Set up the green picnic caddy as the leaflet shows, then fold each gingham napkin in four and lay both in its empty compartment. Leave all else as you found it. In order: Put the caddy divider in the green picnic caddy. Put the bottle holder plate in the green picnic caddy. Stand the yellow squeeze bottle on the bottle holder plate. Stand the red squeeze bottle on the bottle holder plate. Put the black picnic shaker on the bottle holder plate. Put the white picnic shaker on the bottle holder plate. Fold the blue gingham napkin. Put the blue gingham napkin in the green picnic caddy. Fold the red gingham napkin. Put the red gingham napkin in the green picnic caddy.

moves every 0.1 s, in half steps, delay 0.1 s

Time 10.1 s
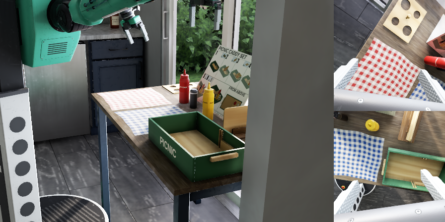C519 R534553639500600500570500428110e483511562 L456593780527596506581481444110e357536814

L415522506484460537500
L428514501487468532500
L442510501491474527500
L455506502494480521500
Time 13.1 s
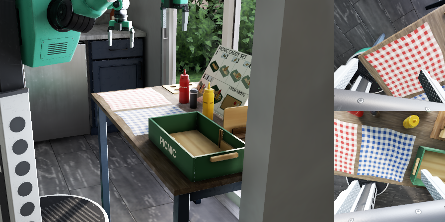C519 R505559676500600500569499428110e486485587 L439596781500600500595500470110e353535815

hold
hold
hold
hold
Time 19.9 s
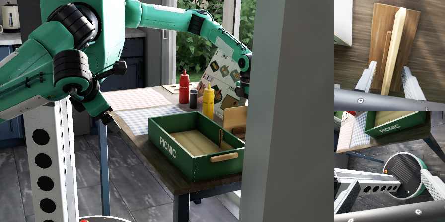C519 R460586492518566573556554438110e371590481 L579638632500600500537500407045e533557709

L499498501500500500460
L499498501500500500460
L499498501500500500465
hold
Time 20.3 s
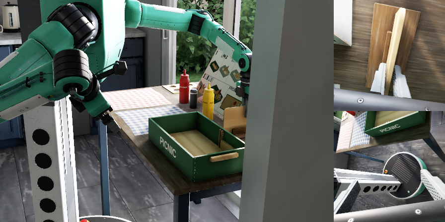C519 R460586492518566573556554438110e371590481 L579638632500600500537500407005e533557709

hold
L499476501
L499446501
L487420493e503458506
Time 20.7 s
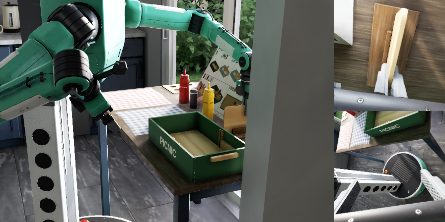C519 R460586492518566573556554438110e371590481 L579631632500600500537500407005e533554710

L470408483
L455410472500498500500
L442420462
L430432454
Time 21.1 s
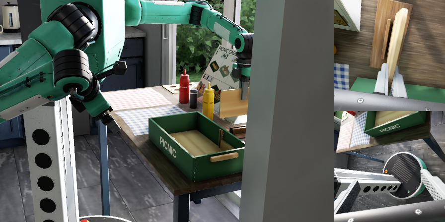C519 R460586492518566573556554438110e371590481 L569613625500600500538500407005e534545711

L423444447e511470477
L416456443e512474470
L414468442e514482458
L412478442500498500500
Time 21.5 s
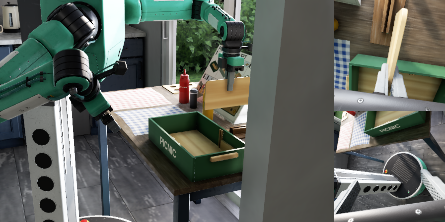C519 R460586492518566573556554438110e371590481 L553605614500600500538500407005e536540705

L410484441
L410488438
L412494439
L410496438
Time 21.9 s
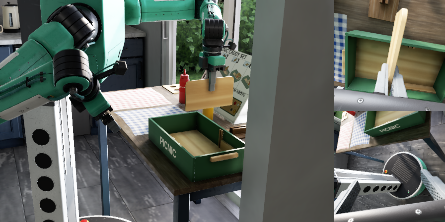C519 R460586492518566573556554438110e371590481 L534603601500600500539500408005e539539693

L410500438e513498422
L416502443500498500500
L423502447
L439502460
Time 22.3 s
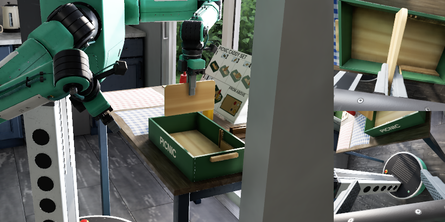C519 R460587492518566573556554438110e371590481 L515604587500600500540500408005e541539677

L458498472
L477498487
hold
hold
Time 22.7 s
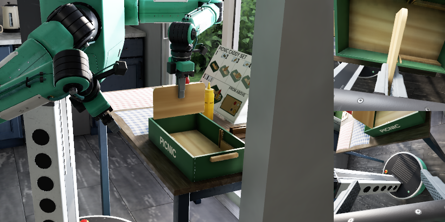C519 R460586492518566573556554438110e371590481 L511604584500600500540500408005e542540671

hold
L524508498497500503500
L549520491496500504500
L566528491496500507500
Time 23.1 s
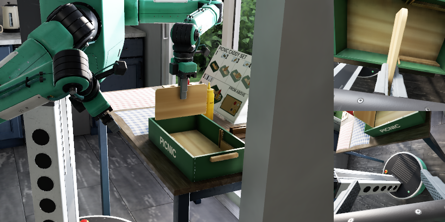C519 R460586492518566573556554438110e371590481 L516606583498600499540500408005e542542673

L566530491495500506500
L549532494496500504500e499522507
L527532498e500514500
L511532500
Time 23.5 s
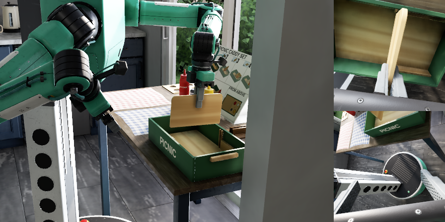C519 R460587492518566573556554437110e371590481 L527614581494600497540499408005e541547675

L501532501
L503520503
L504514507499500499500
L503508506500500497500
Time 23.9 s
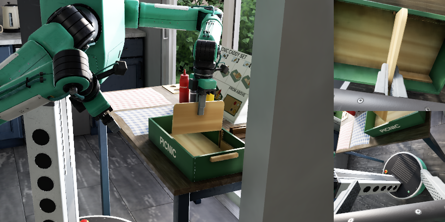C519 R460586492518566573556554438110e371591481 L529619581495600496540498408005e541550675

L497510503503500494500
L494514500503500494500
L494518500503500494500
L494524500501500496500
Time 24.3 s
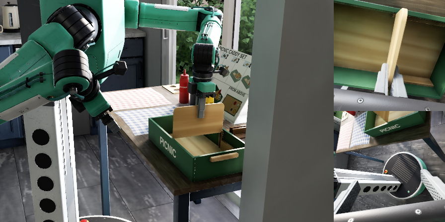C519 R460586492518566573556554438110e371591481 L528622581498600498540499408005e541551673

L496530502
L496538502
L496542502501500499500
L496544502e497518492
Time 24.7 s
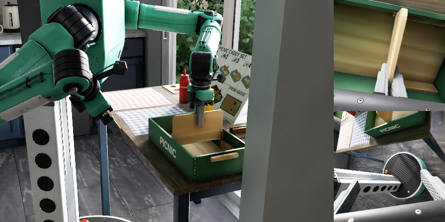C519 R460586492518566573556554438110e371591481 L527630581500600498540499408005e541556672

L497542503
L499534504
L497524503
L497510503
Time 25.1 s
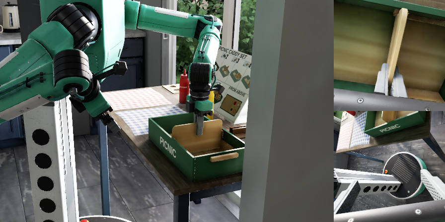C519 R460586492518566573556554438110e371590481 L528638581500600499540499408005e540559671

hold
hold
L497504503500500500540
L497504503500500500540
L497504503500500500540
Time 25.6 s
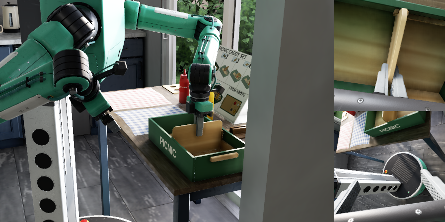C519 R460586492518566573556554438110e371590481 L527638581500600499540499408016e540560671

L499498501500500500524
L499496501
hold
hold
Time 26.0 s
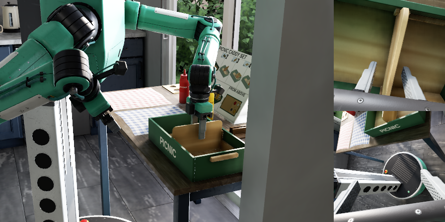C519 R460586492518566573556554438110e371590481 L527638581500600499540499408046e540560671

hold
L499482501
L499452501
L501430517501500501500
